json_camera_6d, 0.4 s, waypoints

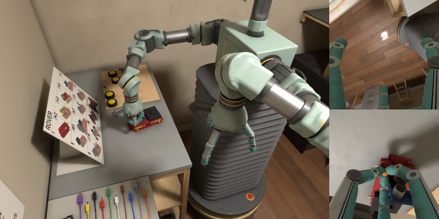R -140 66 1097, 1 74 67, -19 -66 73, 5, tips 0 -9 144, 10 7 145, -9 5 145. L 162 95 655, 2 74 67, -29 -64 72, 142, tips 0 82 147, 71 -41 147, -71 -41 147. Base. Camera 825, -2 -74 -67
{"right": {"position": [-0.140, 0.066, 1.097], "rotation": [-0.981, 0.138, -0.134, -0.192, -0.659, 0.727], "gripper": 0.005, "thumb": [0.000, -0.009, 0.144], "index": [0.010, 0.007, 0.145], "middle": [-0.009, 0.005, 0.145]}, "left": {"position": [0.162, 0.095, 0.655], "rotation": [-0.958, 0.207, -0.198, -0.285, -0.636, 0.717], "gripper": 0.142, "thumb": [0.000, 0.082, 0.147], "index": [0.071, -0.041, 0.147], "middle": [-0.071, -0.041, 0.147]}, "base": [0.000, 0.000, 0.000]}

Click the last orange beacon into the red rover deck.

{"right": {"position": [-0.139, 0.080, 1.112], "rotation": [-0.981, 0.144, -0.130, -0.193, -0.661, 0.725], "gripper": 0.032, "thumb": [0.001, 0.017, 0.126], "index": [-0.023, -0.013, 0.116], "middle": [0.025, -0.014, 0.115]}, "left": {"position": [0.161, 0.095, 0.655], "rotation": [-0.958, 0.209, -0.196, -0.285, -0.636, 0.718], "gripper": 0.142, "thumb": [0.000, 0.082, 0.147], "index": [0.071, -0.041, 0.147], "middle": [-0.071, -0.041, 0.147]}, "base": [0.000, 0.000, 0.000]}
